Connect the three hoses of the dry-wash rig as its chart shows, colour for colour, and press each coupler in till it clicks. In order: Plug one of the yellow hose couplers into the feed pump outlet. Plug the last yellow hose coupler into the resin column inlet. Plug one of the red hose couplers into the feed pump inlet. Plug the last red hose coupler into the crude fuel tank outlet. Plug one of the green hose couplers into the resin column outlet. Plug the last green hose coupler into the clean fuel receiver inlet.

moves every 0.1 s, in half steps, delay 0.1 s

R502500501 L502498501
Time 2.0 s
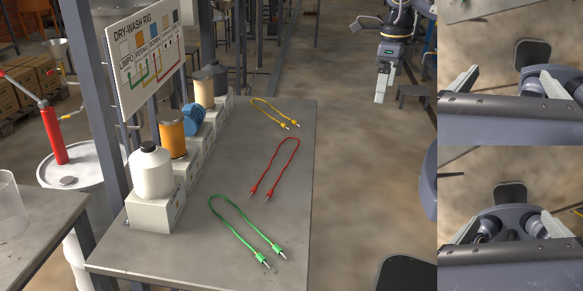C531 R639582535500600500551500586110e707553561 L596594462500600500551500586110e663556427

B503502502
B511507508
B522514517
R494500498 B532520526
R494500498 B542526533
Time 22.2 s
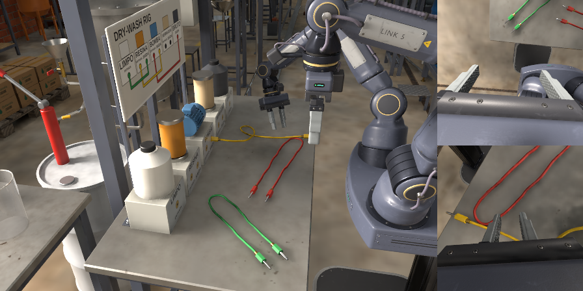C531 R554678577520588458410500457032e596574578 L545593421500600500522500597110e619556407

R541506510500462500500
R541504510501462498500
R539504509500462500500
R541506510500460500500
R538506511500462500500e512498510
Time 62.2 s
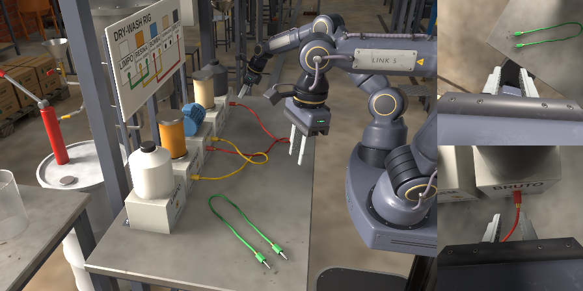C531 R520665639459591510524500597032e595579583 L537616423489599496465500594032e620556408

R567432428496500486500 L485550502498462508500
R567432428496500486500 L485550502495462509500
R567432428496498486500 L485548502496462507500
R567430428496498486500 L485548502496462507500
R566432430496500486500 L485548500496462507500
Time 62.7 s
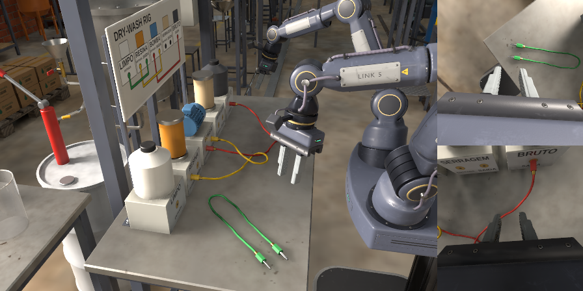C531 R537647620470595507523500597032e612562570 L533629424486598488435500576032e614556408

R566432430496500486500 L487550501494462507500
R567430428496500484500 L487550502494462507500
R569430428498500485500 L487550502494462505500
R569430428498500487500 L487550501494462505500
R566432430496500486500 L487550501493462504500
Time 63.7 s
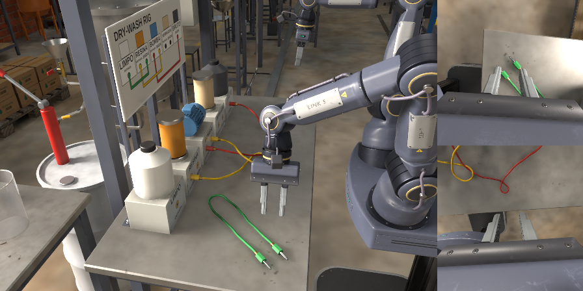C531 R569614585490600502523500597032e649557563 L525655424494595468402500519032e589559410

R547450451497500489500 L489550503491462502500
R532466468 L489548503491462502500
R518482480497500495500 L491550504492462500500
L491548504494462500500
R502498499 L491548504494462500500
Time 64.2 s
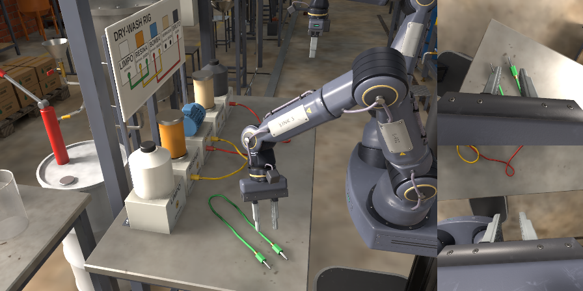C531 R578605576497600500523500597032e656559564 L522670425508592461402500480032e568566415

L491548504492462498500
L493546504492464498500
L493544504494468498500
L495534503496474499500e462532508
L496522501496482499500e472524502
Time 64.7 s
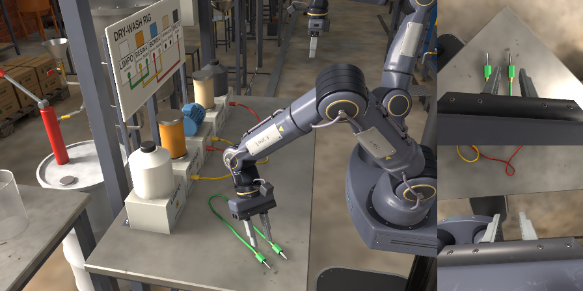C531 R578604576497600500523500597032e656559564 L519681426522589460412500453032e556574420

L500510500498490499500
hold
hold
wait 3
R503500497
L502498499
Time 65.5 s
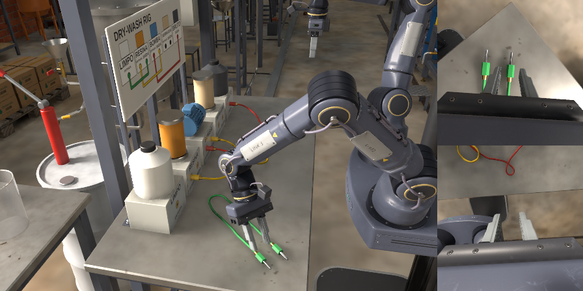C531 R578605576498600500523500597032e656558564 L519683426525588460415500447032e553577420

hold
hold
hold
L501512498500502500500
L499528496
L501540496500502500500
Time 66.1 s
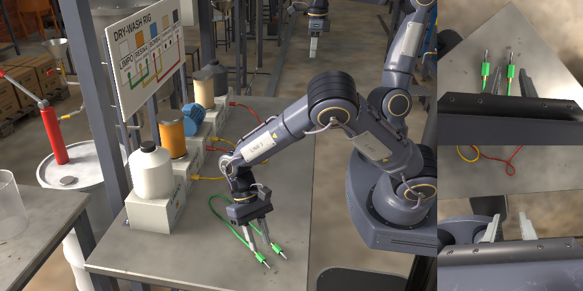C531 R578605576497600500523500597032e656558564 L519686426525588460415500448032e552578421

L501540496
L502534499
L501526498
L500514500
hold
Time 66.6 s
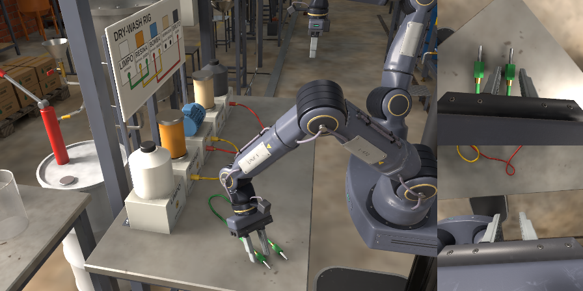C531 R578605576498600500523500597032e656558564 L519694426524588460414500448032e548582422

L502498501
L502498499500500500468
hold
hold
L502500501
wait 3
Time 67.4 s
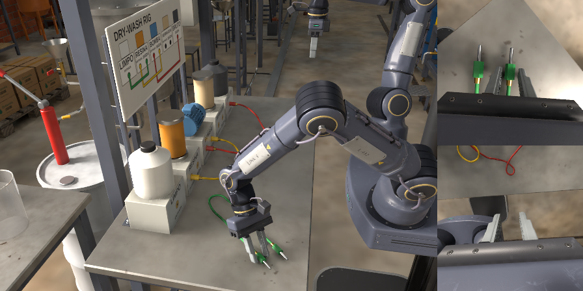C531 R578605576498600500523500597032e656559564 L519694426524588460414500448017e548583422

hold
L502490499
L502474501
L498458506500506500500
L496450515500516500500
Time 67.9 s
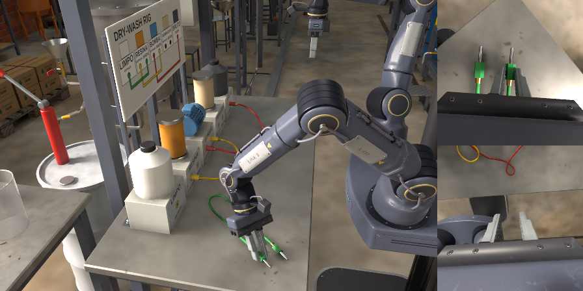C531 R578605576498600500523500597032e656558564 L519690426524588460414500449016e550580422

L494454519500520500500
L494464519500518500500
L497480512500512500500e507494498
L499492504
R501498498
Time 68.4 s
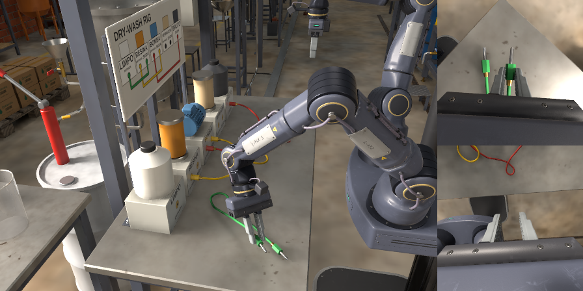C531 R578605576498600500523500597032e656559564 L517682430518588457408500461016e553576422

hold
hold
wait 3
L500498506500506500500
L498496514500514500500
L495494524500524500500
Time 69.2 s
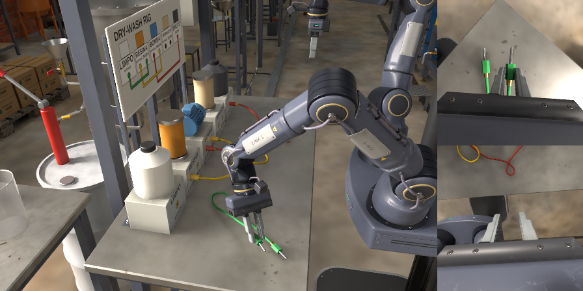C531 R578605576498600500523500597032e656559564 L517681431516588456406500465016e553576423

L492494529500532500500
L490494535500536500500
L489492537501538502500
L489492538502538501500
L490492541500540500500
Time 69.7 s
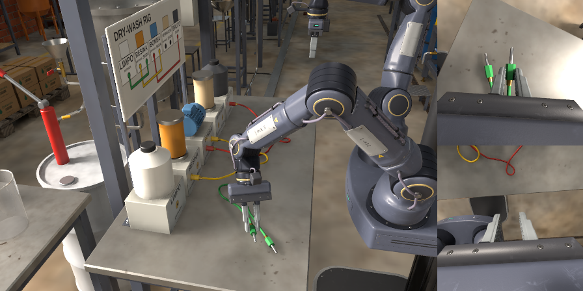C531 R578605576498600500523500597032e656559564 L514680439503588453400500494016e554575426

L488494540500540500500
L488494540500538500500e499500510
L490494541500538500500e498502508
L490494543500538500500
L489492545502540501500
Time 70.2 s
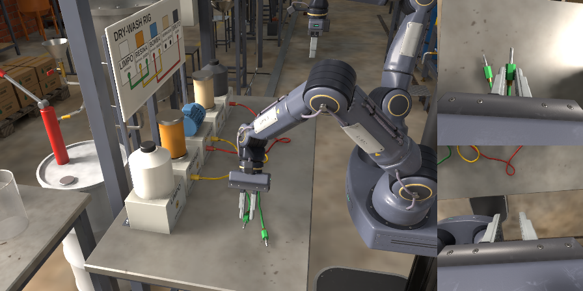C531 R578605576498600500523500597032e656559564 L510679451485588455405500532016e554574430

L489492545502540501500
L489494545499538502500
L491496547499538502500
L491496547500538500500
L490494549502540501500
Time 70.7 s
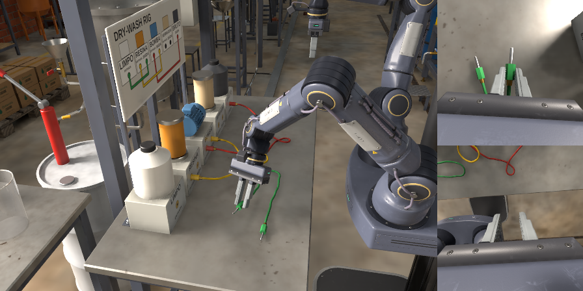C531 R578605576498600500523500597032e656559564 L507677464470588464423500564016e554574434

L488494549502540501500
L489496553500540500500
L488498555500538500500
L490498557500538500500e489512509
L490498557500538500500
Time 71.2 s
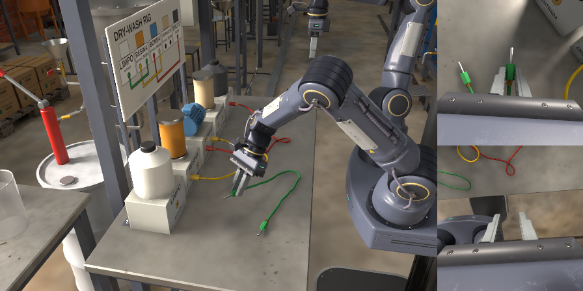C531 R578605576497600500523500597032e656559564 L504677478459588476450500587016e552575437

L489500561502538501500
L488502569502538501500
L488504578500540500500
L486508583500540500500
L485510589502540501500
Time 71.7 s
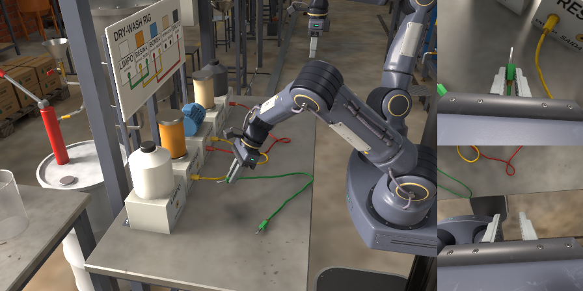C531 R578605576497600500523500597032e656559564 L500678498454588492484500599016e549580443

L482510591501538502500e474536532
L481510586501538502500
L472510567500534500500
L465510548500532500500
L463510529502526501500
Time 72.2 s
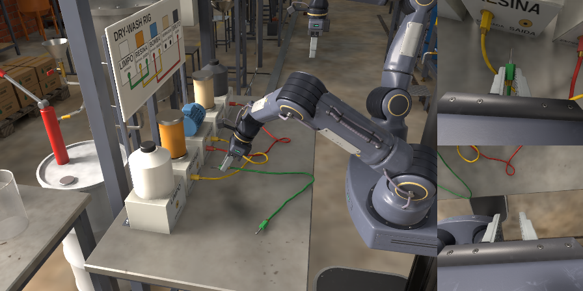C531 R578605576497600500523501597032e656559564 L493681518454588507516500599016e542589450

L469508514502518501500
L482502503
hold
hold
L502498499500502500500
hold
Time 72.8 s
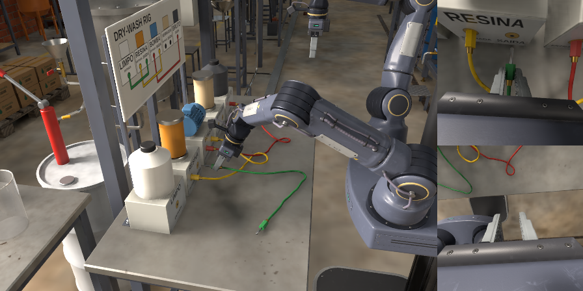C531 R578605576497600500523501597032e656559564 L488683520454588512524500597016e540592449

L502498499500500500500
hold
L500498500
L487500501
L476500504
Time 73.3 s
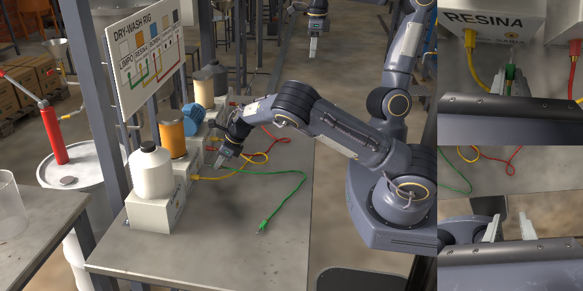C531 R578605576497600500523501597032e656559564 L488682520454588512525500597016e540593450

L474498503
L476496504
L478498504
L476498504
L473498507
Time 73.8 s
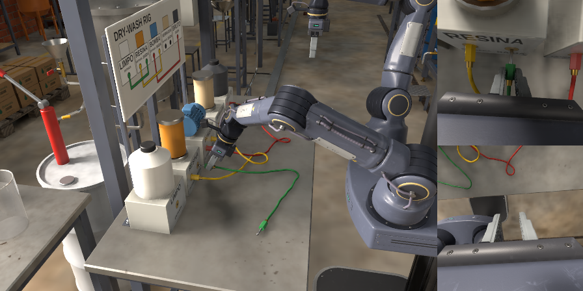C531 R578605576497600500523500597032e656559564 L481683521455588511524500597016e538596451

L471498508
L471500508
L469500508501500502500
L477500506
hold
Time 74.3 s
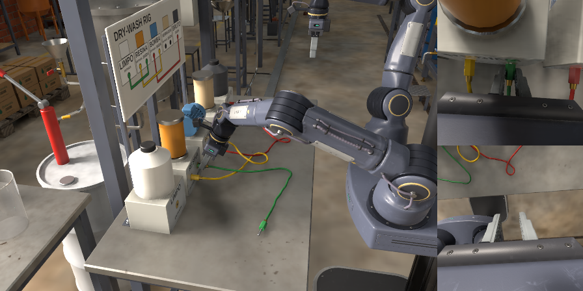C531 R578604576497600500523500597032e656559564 L476682522456589510524500597016e537600453

hold
hold
L493498502503502505515
L499498502503502505516
hold
L499498502
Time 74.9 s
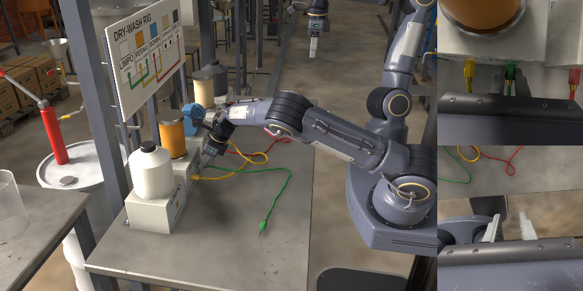C531 R578605576498600500523500597032e656559564 L476683522455589511524500597016e537599453

hold
L502498499500500500500
hold
L505494497
L510482495e501494490
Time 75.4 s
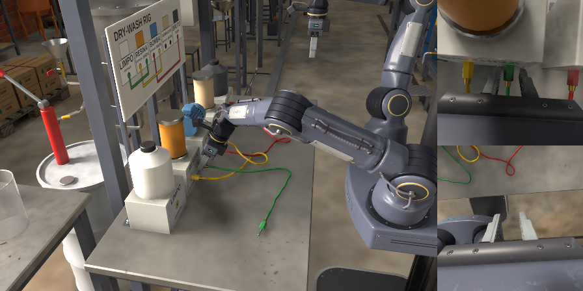C531 R578605576497600500523501597032e656559564 L476682523455588511524500597032e537599453

L517468490499498502500
L528460475500488500500
L539458459500478500500
L543470446500470500500
L543482437500464500500
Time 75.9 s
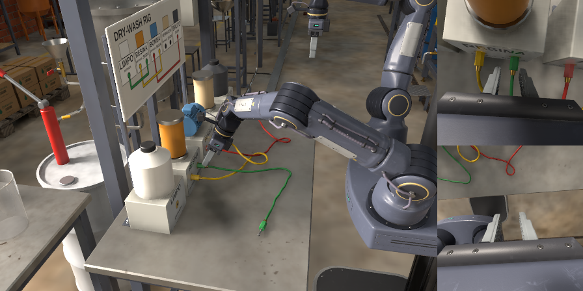C531 R578605576498600500523501597032e656559564 L481675518453588508516500599032e541592449

L542492435500460500500
L540498434500460500500
L541504437501462498500e515478484
L542506435501462498500e513482483
L544508436500462500500e512482487
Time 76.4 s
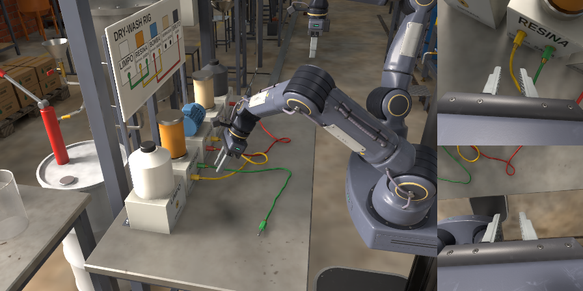C531 R578605576498600500523501597032e656559564 L493673500454588491479499598032e548581444

L544508436498462499500
L543510437498462499500
L543512437500462500500
L544512436500460500500
L544512436501460498500
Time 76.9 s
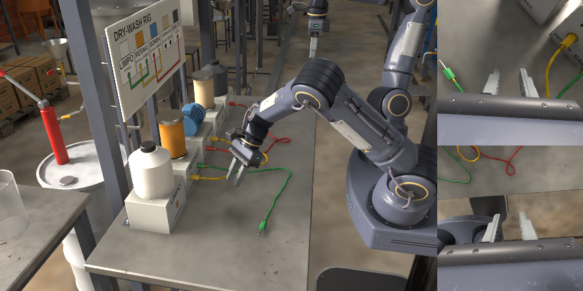C531 R578605576498600500523501597032e656558564 L504676484460588475447500585032e552576441

L543514437501462498500
L544514440500462500500
L545514438500462500500
L545514438500462500500
L542512441500464500500
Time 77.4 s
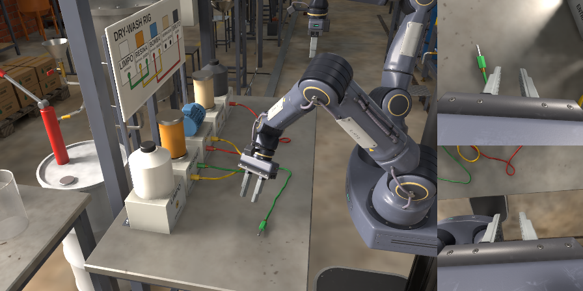C531 R578605576498600500523501597032e656558564 L516680468471588463421499561032e554573437

L541512445499466498500e502498480
L531510459499474498500
L520506473500482500500
L513502485500490500500
hold
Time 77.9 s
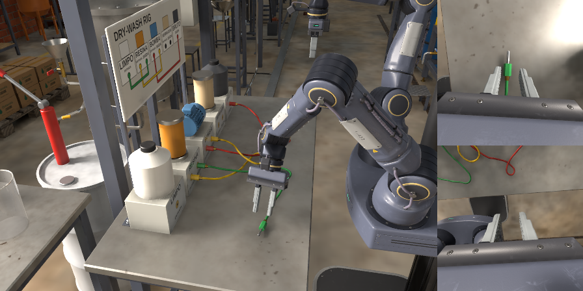C531 R578605576498600500523501597032e656559564 L524683457481588457408500540032e555573434

hold
L501514498
L499528498
L499538498500502500500
L501540498
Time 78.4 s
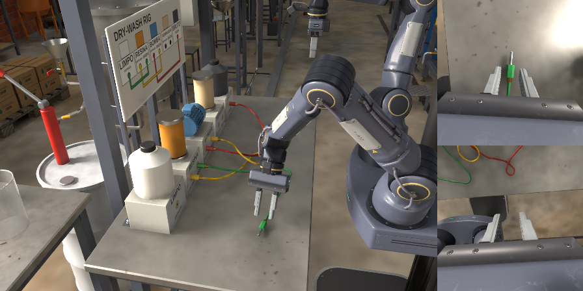C531 R578605576497600500523500597032e656559564 L524687457482588457408500539032e552575436

L501534498
L501524498
L502514501
hold
hold
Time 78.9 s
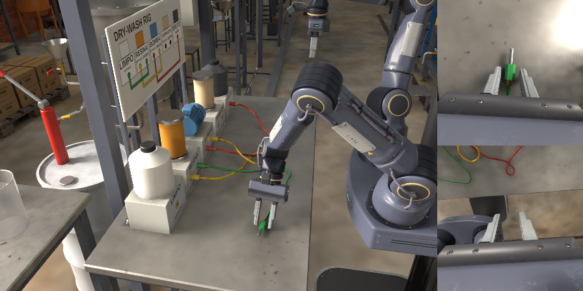C531 R578605576498600500523500597032e656559564 L523694457482588457408500540032e549579438

L501498498499500502468
hold
hold
L502500499
hold
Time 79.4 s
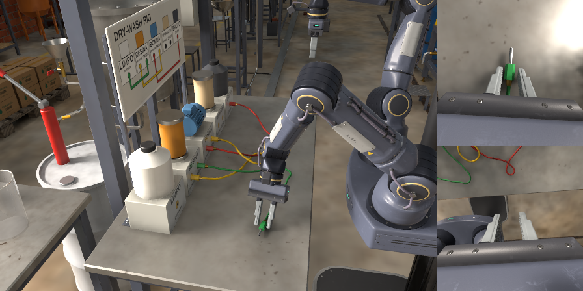C531 R578605576497600500523500597032e656559564 L523694457481588457408500540020e549579439

hold
L502496499
L502484499
L498468499502502501500
L489454501502510501500
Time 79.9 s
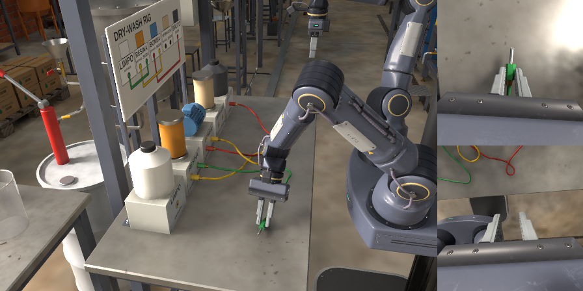C531 R578605576498600500523500597032e656559564 L523691457480588457409499541016e551576437

L480450503500518500500
L479458502498518499500e517486478
L483472501498516499500
L489486501
hold
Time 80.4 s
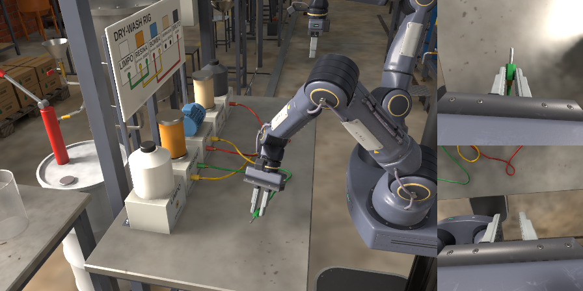C531 R578605576497600500523501597032e656559564 L519682457475588459415500552016e555573433

hold
hold
hold
hold
L502500499
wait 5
L496498499502506501500
L487498501502514501500
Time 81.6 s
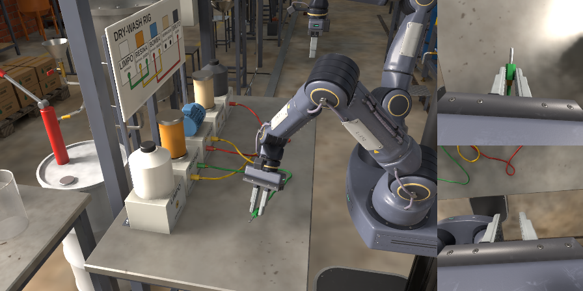C531 R578605576498600500523500597032e656559564 L518682457475588460415500553016e556573432

L477498502500522500500
L468498503500528500500
L463498506500534500500
L460496507500538500500
L460496507502538501500
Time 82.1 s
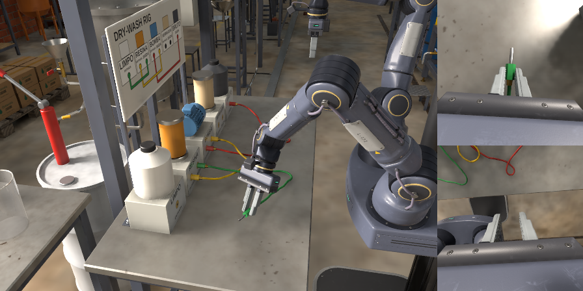C531 R578605576498600500523501597032e656559564 L511682459466588467430500572016e555573430

L460496507502536501500
L460496507499538502500
L460496507499538502500
L460496507500538500500
L460496507502536501500
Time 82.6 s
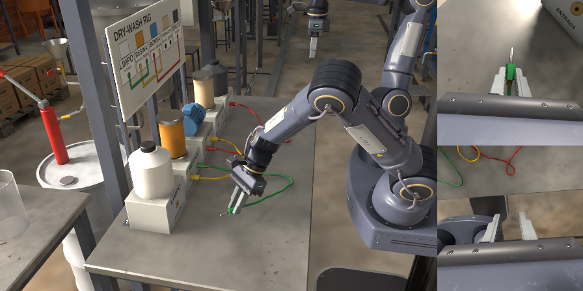C531 R578605576497600500523501597032e656559564 L500681461457588480458500591016e555574425

L460496507502538501500
L462498508500538500500
L462498508500536500500e489516474
L464498508500536500500
L462498508499534502500
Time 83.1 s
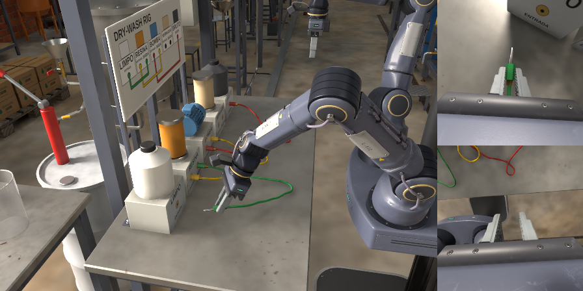C531 R578605576497600500523501597032e656559564 L490681463454588494488500599016e554576421

L462500510499532502500
L461502512502530501500
L459504511502530501500
L464506508500524500500
L473506509500516500500
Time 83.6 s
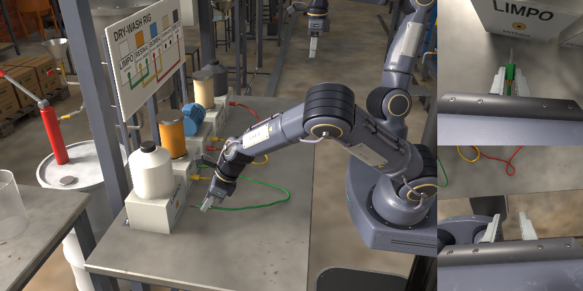C531 R578605576497600500523500597032e656559564 L478682466454588510519499598016e549584415

L486502506500508500500
hold
hold
hold
L489498503
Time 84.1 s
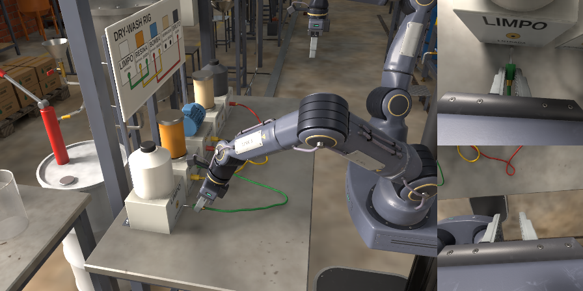C531 R578605576497600500523500597032e656559564 L475682467454588512524500597016e547585414

L477496508
L474498509
L477498506
L478498504499502502500
L476496505
